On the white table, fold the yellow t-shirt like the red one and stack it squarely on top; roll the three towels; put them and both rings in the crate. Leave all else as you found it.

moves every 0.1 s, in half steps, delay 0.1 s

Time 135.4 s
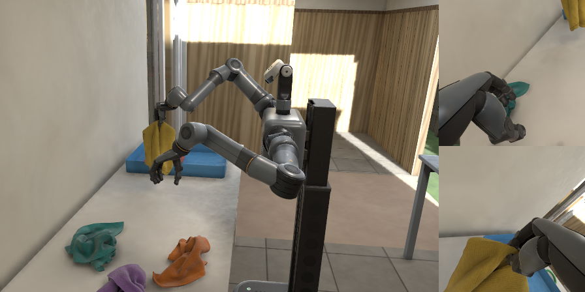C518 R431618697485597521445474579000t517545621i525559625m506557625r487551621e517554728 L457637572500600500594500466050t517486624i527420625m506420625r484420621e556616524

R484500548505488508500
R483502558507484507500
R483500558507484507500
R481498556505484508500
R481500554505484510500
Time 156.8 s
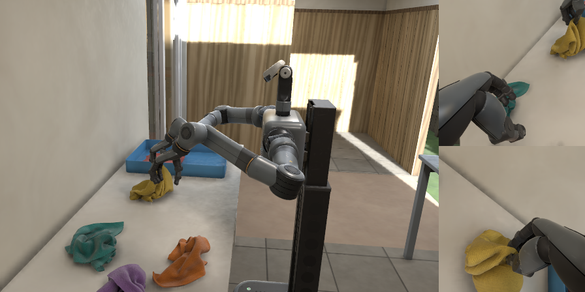C518 R434666675502600500400502509000t517545621i524558625m506557625r487551621e508617750 L457637572500600500594500465050t517486624i527420625m506420625r484420621e556616524

R531532499500500502500
R530532497501500504500
R532530496501500506500
R536530497502500508500
R536526497500500508500
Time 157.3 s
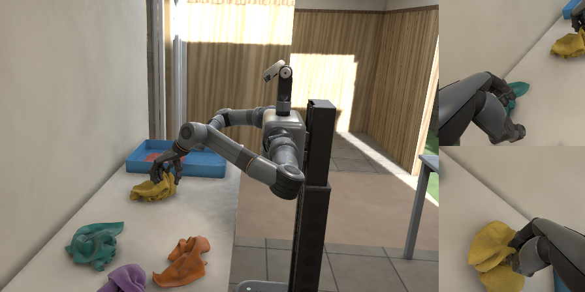C518 R442674674499600500400499509000t517545621i524558625m506557625r487551621e512622753 L457637572500600500594500466050t517486624i527420625m506420625r484420621e556616524

R536528497500500508500
R536528497500500508500e512514507
R534528496502500510500
R534528496502500510500
R536528495500500508500
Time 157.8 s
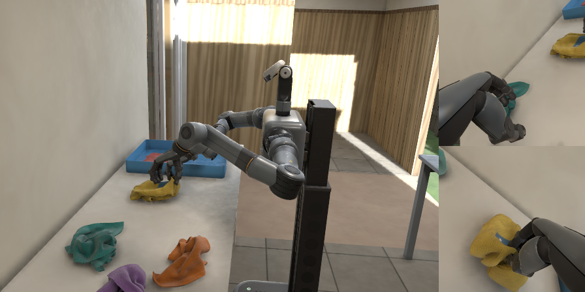C518 R452681673490600501401490509000t517545621i524558625m506557625r487551621e515626756 L457637572500600500594500465050t517486624i527420625m506420625r484420621e556616524

R536528497500500508500
R536528497502500508500
R536528497502500510500
R536526497500500510500
R530520497500500508500e509512502
